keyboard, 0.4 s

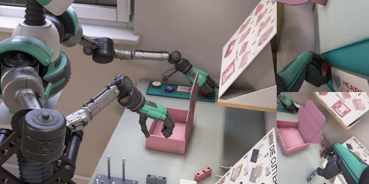R 69 730 1060, 9 100 2, 97 -9 24, 40, tips 14 19 124, 21 74 125, 4 75 125, -13 75 122, -27 77 109. L 333 883 1620, 60 74 31, -47 2 88, 40, tips 15 -19 125, 20 -75 126, 4 -72 125, -13 -56 122, -28 -90 109. Base. Camera 1704, 1 48 88, 100 -2 0

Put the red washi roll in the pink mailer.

L> x4 thumb 0 -3 0 index 0 1 0 ring 0 -5 -1
